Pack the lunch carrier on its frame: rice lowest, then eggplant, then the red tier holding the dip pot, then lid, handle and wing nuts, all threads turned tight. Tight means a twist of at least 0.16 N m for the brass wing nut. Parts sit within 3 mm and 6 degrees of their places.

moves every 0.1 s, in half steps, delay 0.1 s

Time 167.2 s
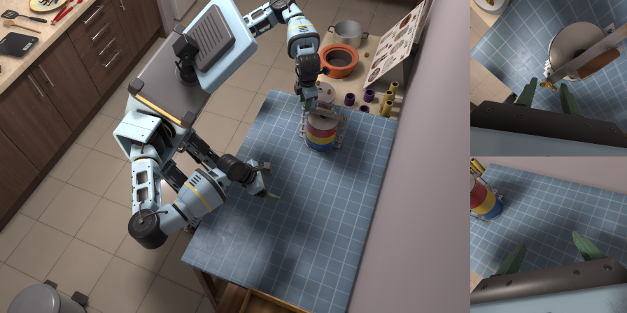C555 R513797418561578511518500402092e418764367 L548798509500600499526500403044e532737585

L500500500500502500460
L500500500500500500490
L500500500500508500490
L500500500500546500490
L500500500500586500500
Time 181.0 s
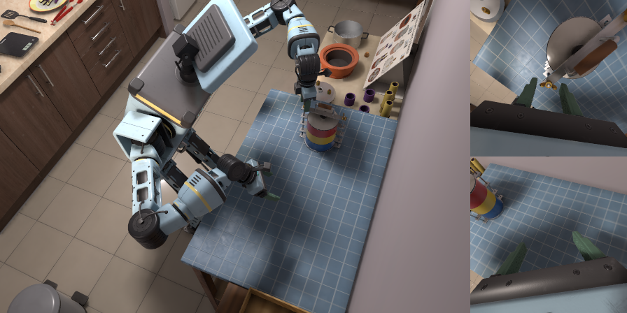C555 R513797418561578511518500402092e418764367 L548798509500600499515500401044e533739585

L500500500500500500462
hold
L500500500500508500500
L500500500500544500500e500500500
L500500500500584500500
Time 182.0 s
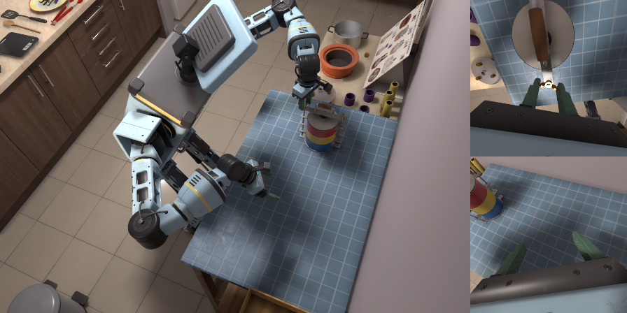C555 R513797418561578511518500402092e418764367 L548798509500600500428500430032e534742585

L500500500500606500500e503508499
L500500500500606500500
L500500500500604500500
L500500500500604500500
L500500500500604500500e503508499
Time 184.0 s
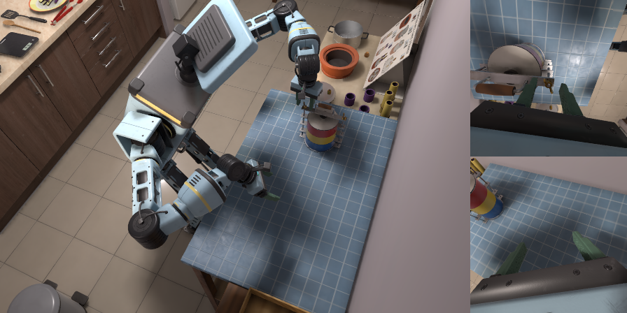C555 R513797418561578511518499402092e418764367 L548798510500600500411500545044e536747586

L500500500500394500500
L500500500500394500500e496486500
L500498500500394500500
L500500500500394500500
L500500500500394500500e496486500
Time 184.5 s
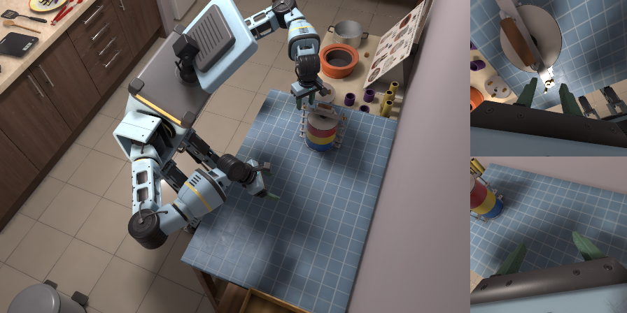C555 R513797418561578511518500402092e418764367 L548798509500600500415499447044e535743585

L500500500500394500500
L500500500501394498500
L500500500500394500500e495484498
L500500500500402500500
L500500500500440500500
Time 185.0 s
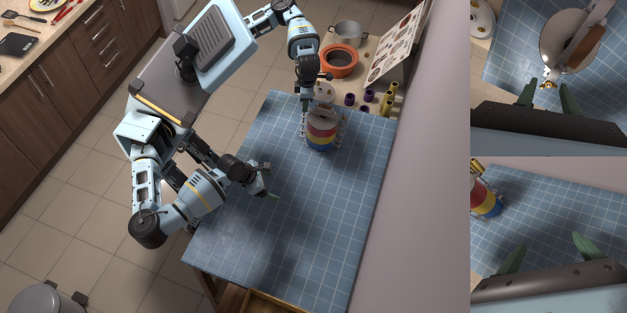C555 R513797418561578511518500402092e418764367 L549798509500600499500499400044e533740585

L500500500500480500500
hold
L500500500500500500460
L500500500500500500460
L500500500500500500460
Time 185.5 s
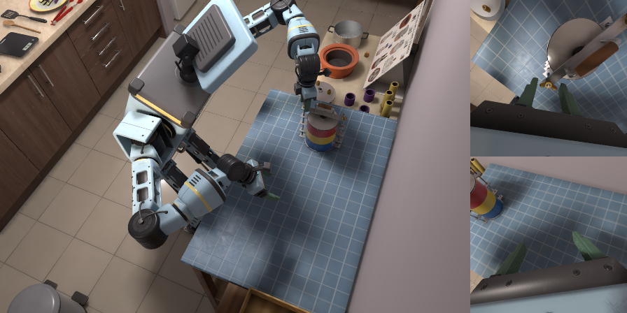C555 R513797418561578511518499402092e418764367 L548798509500600499517499401035e533739585

L500500500500500500490
L500500500500508500490
L500500500500546500490
L500500500500586500500e503510503
L500500500500602500500
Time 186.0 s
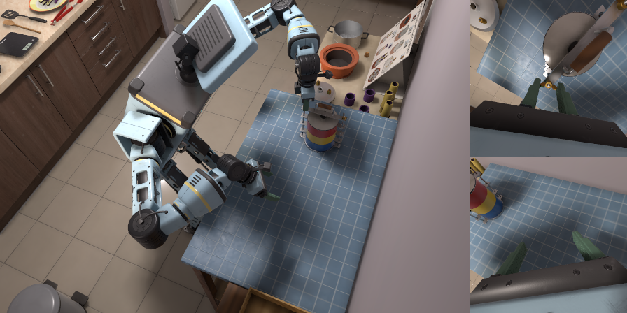C555 R513797418561578511518499402092e418764367 L548798509500600499502499400032e533739585

L500500500500604500500
L500500500500606500500e504512502
L500500500500606500500
L500500500500606500500
L500500500500606500500e504512502
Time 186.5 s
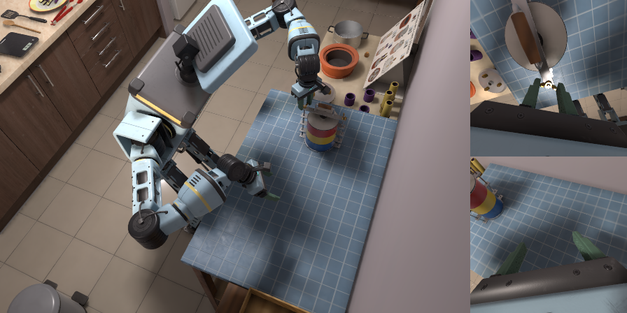C555 R513797418561578511518500402092e418764367 L548798509500600499412500453032e534743585

L500500500500606500500
L500500500500606500500
L500500500500606500500e502508501
L500500500500606500500
L500500500500606500500
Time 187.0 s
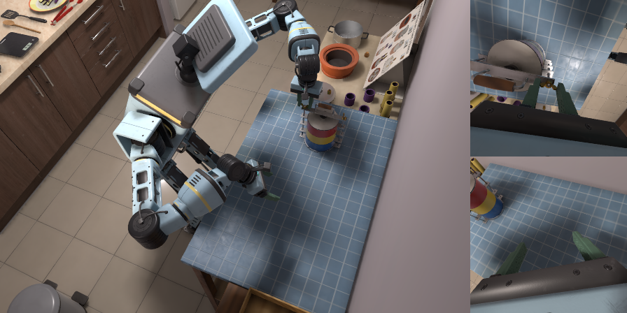C555 R513797418561578511518500402092e418764367 L548798509500600499413500550032e535747586

L500500500500606500500e503510497
L500500500500606500500
L500500500500600500512
L500500500500560500500
L500500500500520500500
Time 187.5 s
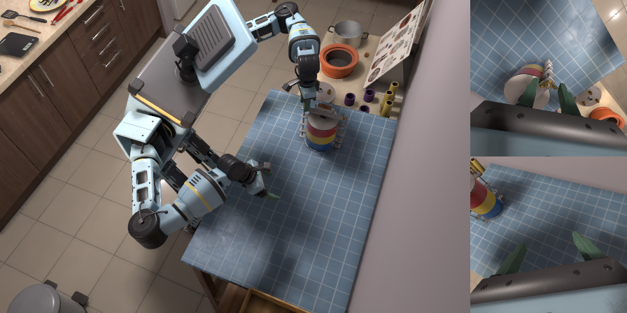C555 R513797418561578511518499402092e418764367 L548798509500600499490501599044e536750586

L500500500
hold
hold
L500500500500454500500e497490501
L500500500500408500500
L500500500500394500500
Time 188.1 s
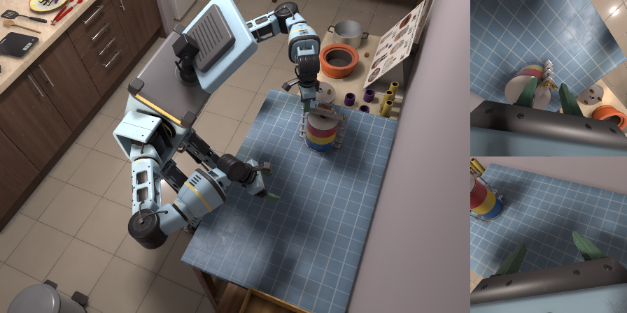C555 R513797418561578511518500402092e418764367 L549798510500600499480501598044e536750586

L500500500500392500500e496484498
L500500500500392500500
L500500500500394500500
L500500500500392500500e496486498
L500500500500392500500
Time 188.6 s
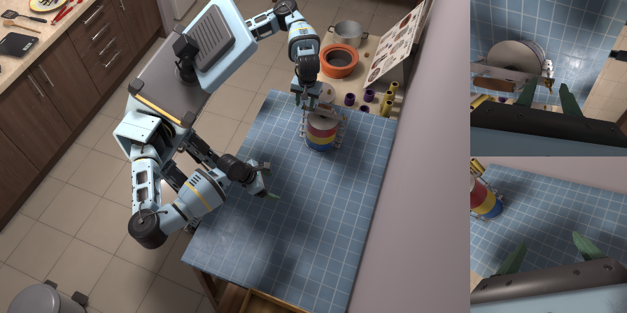C555 R513797418561578511518499402092e418764367 L548798510500600500406500534044e535747586

L500500500500392500500
L500500500500394500500e496486500
L500500500500394500500
L500498500501392498500
L500500500500392500500e495482498
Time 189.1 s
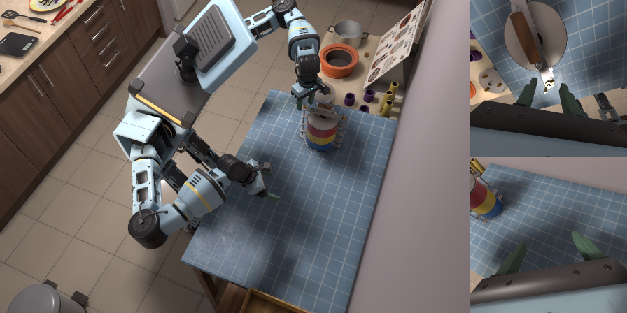C555 R513797418561578511518500402092e418764367 L548799510500600500416500445044e534743585

L500500500500392500500
L500500500500392500500
L500500500500400500500
L500500500500440500500
L500500500500480500500
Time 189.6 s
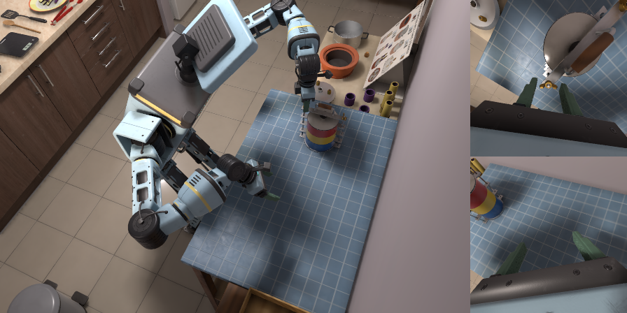C555 R513797418561578511518499402092e418764367 L548798509500600499504499400044e533739585

hold
L500500500500500500460
L500500500500500500460
L500500500500500500464
hold
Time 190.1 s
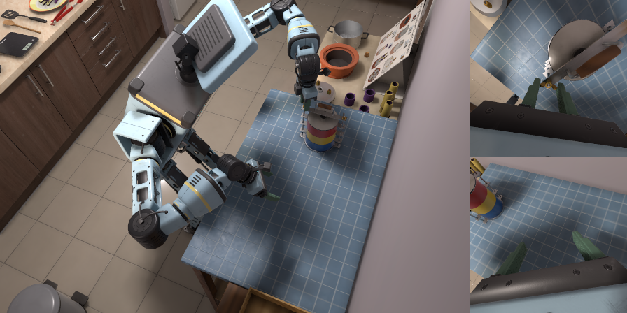C555 R513797418561578511518499402092e418764367 L548798509500600499522499402033e533739585

L500500500500508500500
L500500500500546500500e500500500
L500500500500588500500
L500500500500604500500
L500500500500606500500
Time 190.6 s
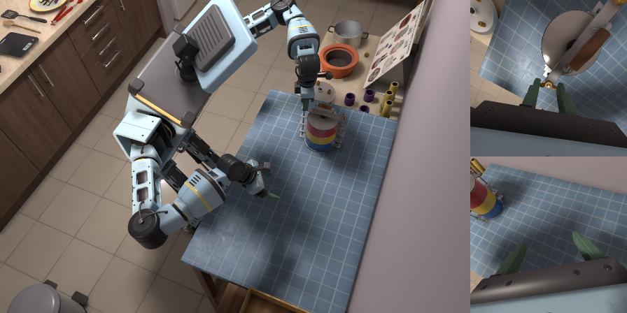C555 R513797418561578511518499402092e418764367 L548798509500600499487499401032e533740585

L500500500500608500500e504512502
L500500500500608500500
L500500500500606500500
L500500500500608500500e503512503
L500500500500608500500
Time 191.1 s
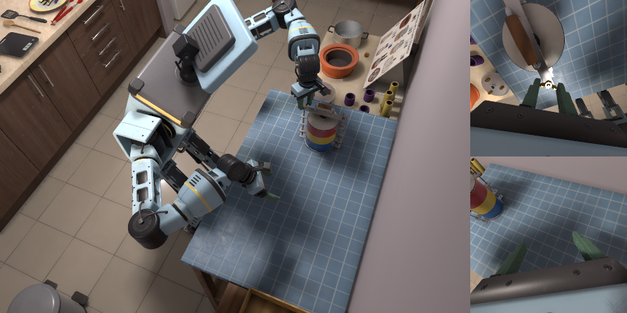C555 R513797418561578511518500402092e418764367 L548798509500600500409500459032e535744585

L500500500500608500500
L500500500500608500500e503508499
L500500500500608500500
L500500500500608500500
L500500500500606500500e503510499
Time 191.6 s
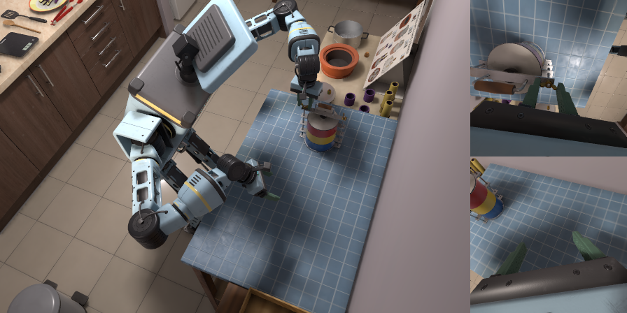C555 R513797418561578511518499402092e418764367 L548798509500600500418500558032e536747586

L500500500500606500500
L500500500500600500512
L500500500500562500500
hold
hold
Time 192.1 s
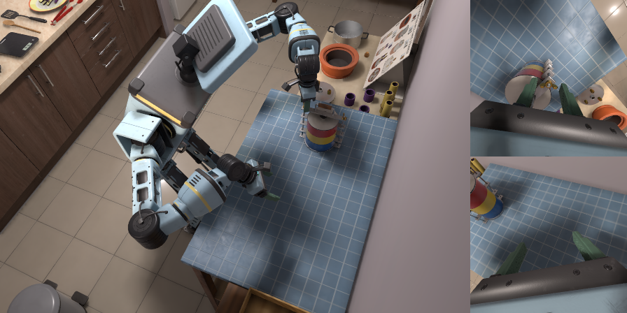C555 R513797418561578511518500402092e418764367 L548799510500600499492501600044e536750586

L500500500500494500500
L500500500500456500500e497490501
L500500500500414500500
L500500500500396500500
L500500500500394500500e496484498
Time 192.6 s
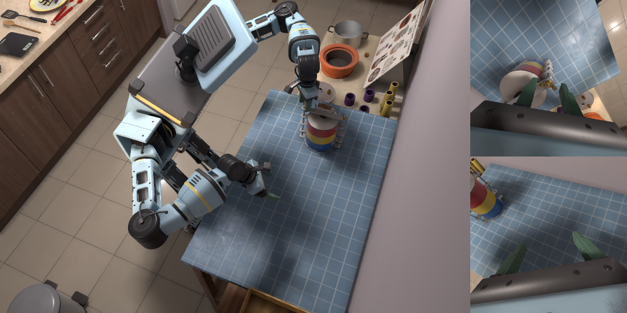C555 R513797418561578511518500402092e418764367 L548799510500600499461501592044e536749586

L500500500500394500500
L500500500500392500500
L500500500500394500500
L500500500500394500500e496484500
L500500500500394500500
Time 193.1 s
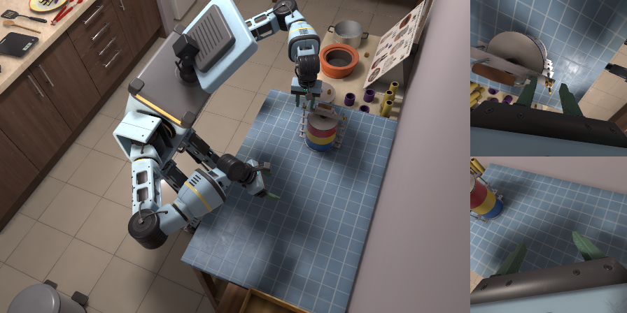C555 R513797418561578511518499402092e418764367 L548799510500600500401500515044e535746585

L500500500500392500500
L500502500500392500500e496486500
L500500500501394498500
L500498500501394498500
L500500500500394500500
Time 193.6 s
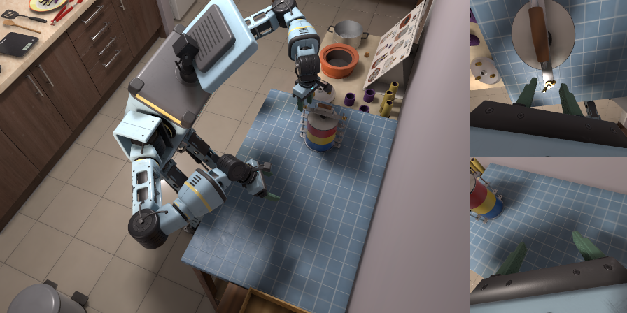C555 R513797418561578511518499402092e418764367 L548799509500600500436500423044e534742585

L500500500500394500500e494482499
L500500500500402500500
L500500500500440500500
L500500500500480500500
hold
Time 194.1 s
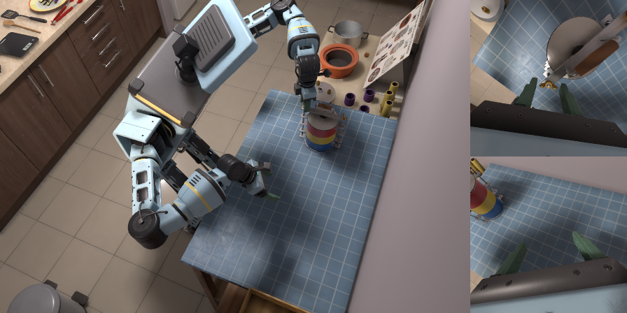C555 R513797418561578511518500402092e418764367 L548799509500600500517500402044e533739585

L500500500500500500460
L500500500500500500460
L500500500500500500460
L500500500500500500490
L500500500500508500490
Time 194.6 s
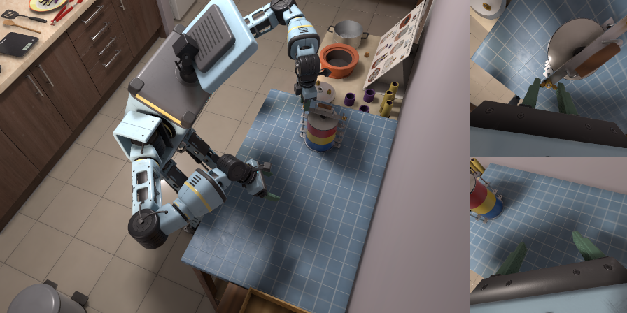C555 R513797418561578511518499402092e418764367 L548799509500600500519500402032e533739585

L500500500500546500490
L500500500500586500500
L500500500500602500500e504512502
L500500500500604500500
L500500500500606500500
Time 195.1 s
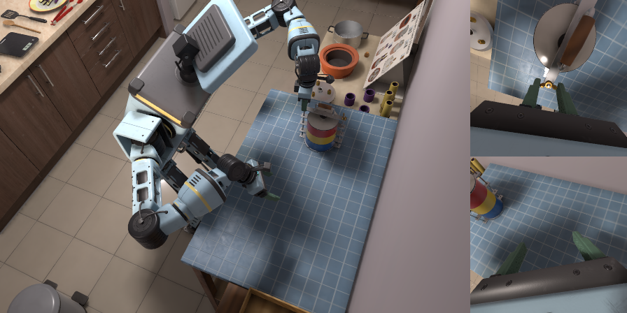C555 R513797418561578511518500402092e418764367 L548799509500600500465500406032e534741585

L500500500500606500500e504512502
L500500500500608500500
L500500500500608500500e503508499
L500500500500606500500
L500500500500606500500
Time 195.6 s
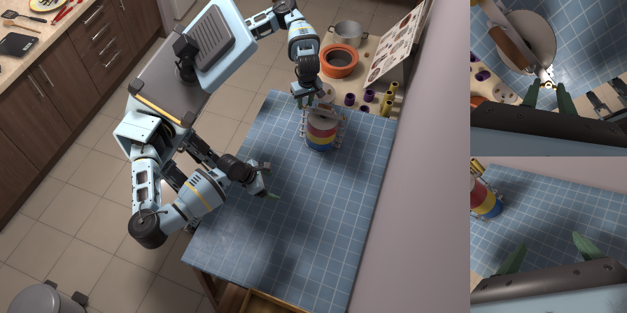C555 R513797418561578511518499402092e418764367 L548799509500600500402500481032e535745585

L500500500500606500500
L500500500500606500500e502508501
L500500500500606500500
L500500500500606500500
L500500500502606501500e503510499
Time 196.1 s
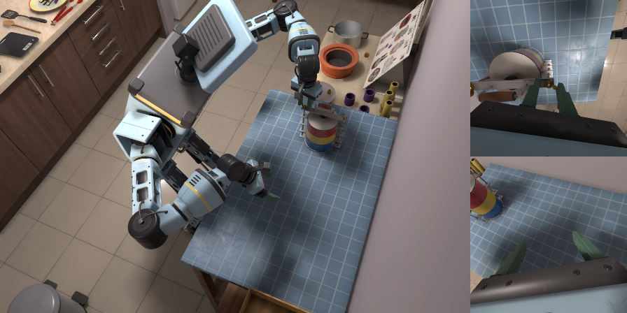C555 R513797418561578511518499402092e418764367 L548799509500600499425501566032e536748586

L500500500502598501512
L500500500500562500500
hold
L500502500
L500502500500500500500
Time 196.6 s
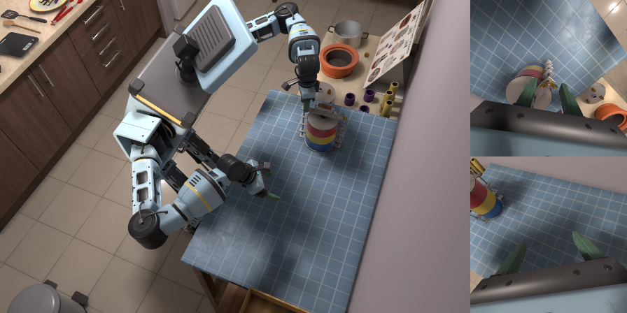C555 R513797418561578511518499402092e418764367 L548799510500600499493501600044e536750586

hold
hold
L500500500500458500500
L500498500500416500500e497488501
L500498500499402502500
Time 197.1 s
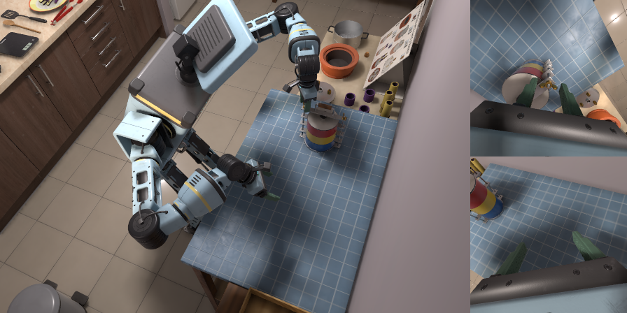C555 R513797418561578511518499402092e418764367 L549799510500600499471501596044e536750586

L500500500499402502500e497486497
L500502500500402500500
L500498500500402500500
L500500500500400500500e496486498
L500500500500400500500
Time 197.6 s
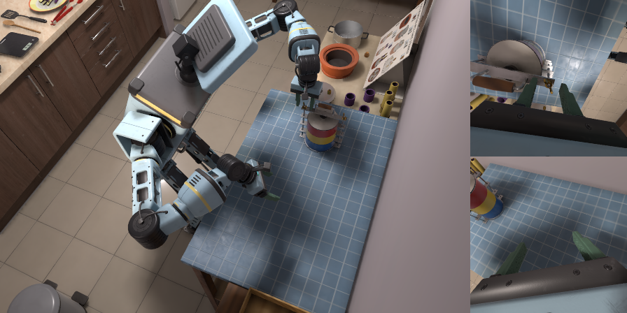C555 R513797418561578511518500402092e418764367 L548799509500600499409500542044e536747586

L500498500500402500500
L500500500500402500500
L500500500500402500500e496486498
L500500500500400500500
L500500500500402500500
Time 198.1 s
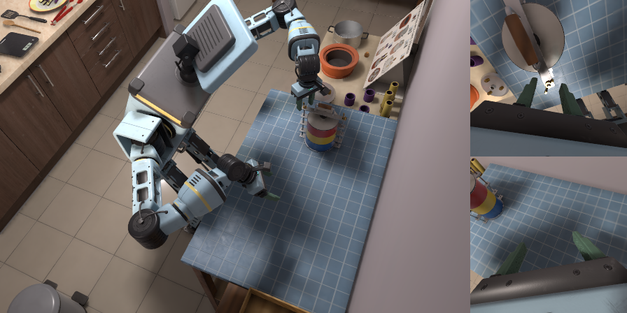C555 R513797418561578511518499402092e418764367 L549799510500600499418499442044e535744586

L500500500500402500500e496486500
L500500500500402500500
L500498500500402500500
L500500500500402500500e495484498
L500500500500408500500
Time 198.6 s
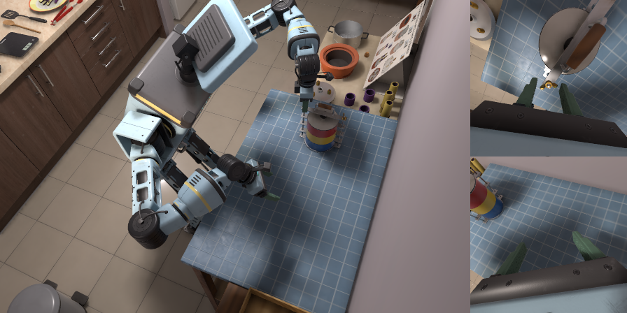C555 R513797418561578511518500402092e418764367 L548799509500600499499499400044e534741586

L500500500500442500500
L500500500
hold
L500498500500500500460
L500500500500500500460
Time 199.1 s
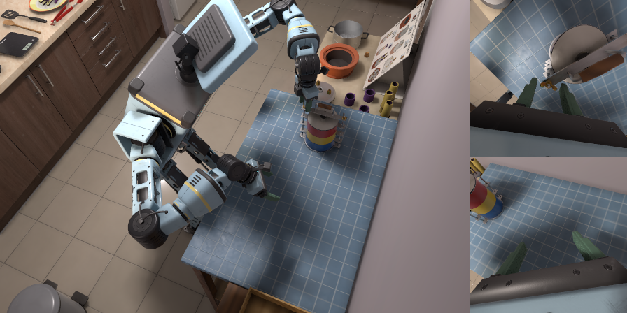C555 R513797418561578511518499402092e418764367 L548799509500600499534499406044e533738585

L500500500500500500460
hold
L500500500500508500500
L500500500500536500500
L500500500500568500500
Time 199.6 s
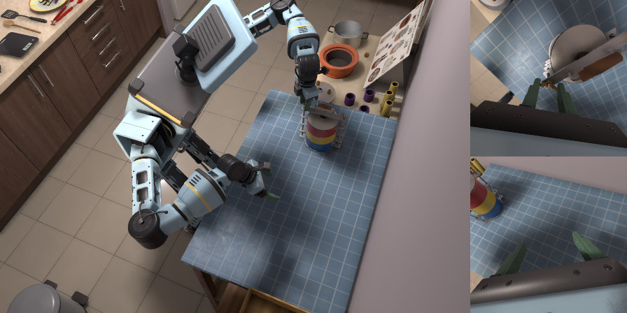C555 R513797418561578511518499402092e418764367 L548799509500600499528499404032e533739585

L500500500500582500500e503510503
L500500500500584500500
L500500500500584500500
L500500500500578500500e501506503
L500500500500548500500
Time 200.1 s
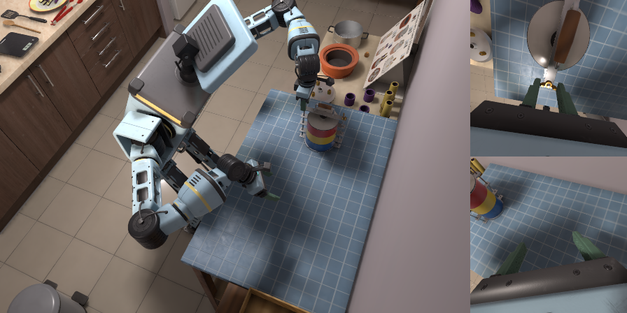C555 R513797418561578511518500402092e418764367 L548799509500600499453499412032e534742586

hold
hold
hold
L500500500500510500500
L500500500500520500500
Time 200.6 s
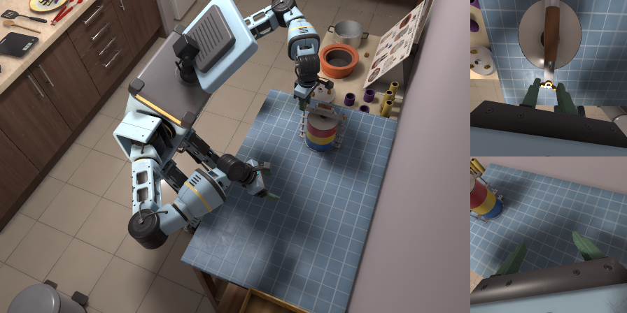C555 R513797418561578511518499402092e418764367 L548799509500600499441499420032e534742586

L500500500500522500500
L500500500500522500500
L500500500500522500500
L500500500500524500500
L500500500500524500500
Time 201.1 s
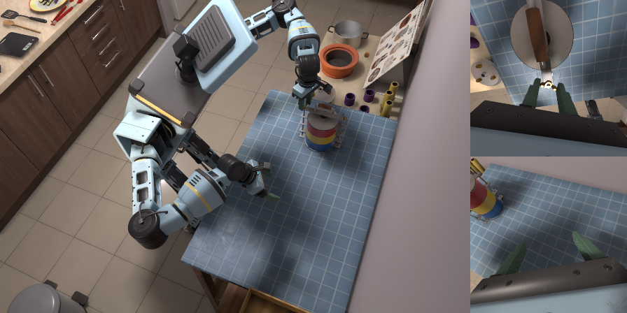C555 R513797418561578511518500402092e418764367 L548799509500600499425499434032e534743586

L500500500500522500500
L500500500500514500500
hold
hold
L500500500500508500500
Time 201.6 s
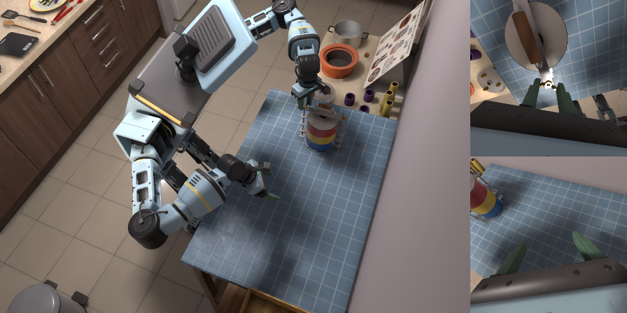C555 R513797418561578511518500402092e418764367 L548799509500600499418499443032e535744586

L500500500500514500500
hold
hold
L500500500500502500512
hold
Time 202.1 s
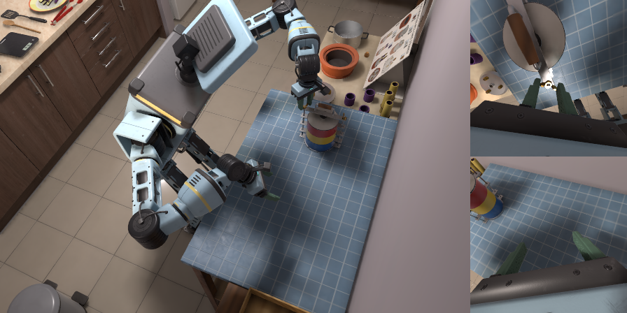C555 R513797418561578511518500402092e418764367 L548799509500600499415499448032e535744586

hold
hold
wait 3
L500494500
L500482500
L499464497499500497500
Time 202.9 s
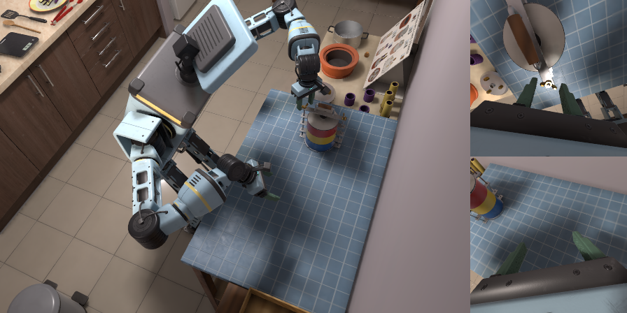C555 R513797418561578511518499402092e418764367 L548798509500600499414499449044e535744586

L498450495498500495536e491472500
L495438487494500489500e487464499
L491432472488500482500
L481446453483500473500
L472460435481500468500
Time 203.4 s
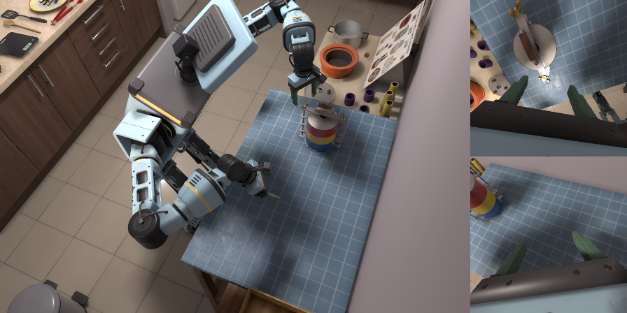C555 R513797418561578511518500402092e418764367 L547782505511599492415506448080e532737585

L467478426482500470500
L467492426483502473500e496472459
L474498445487502479500
L483498469492500488500
L493500486496500494500
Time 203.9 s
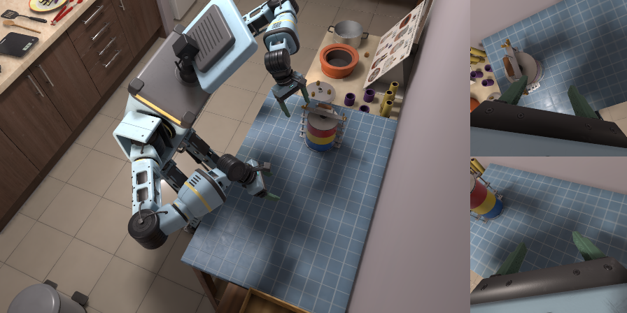C555 R513797418561578511518500402092e418764367 L538778488535591478417519447080e531729576

hold
hold
hold
hold
hold
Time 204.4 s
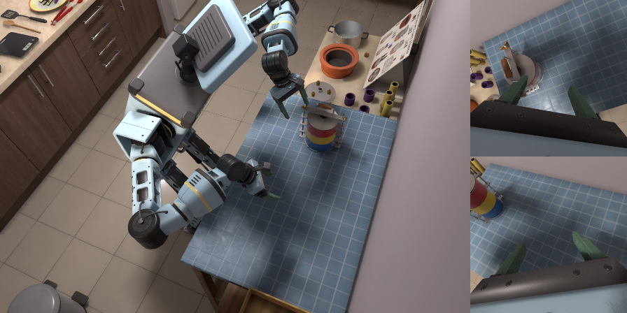C555 R513797418561578511518499402092e418764367 L538778487536590477418520447080e531729575

hold
hold
hold
hold
